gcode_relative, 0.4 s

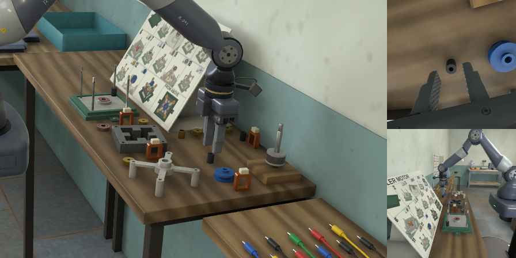R 570 -134 867, 0 0 -100, 1 -100 0, 34. Camera -128 -1303 1442, 45 81 -37, 89 -44 10

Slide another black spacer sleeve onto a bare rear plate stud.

G91 G1 X-0.4 Y1.6 Z0.3
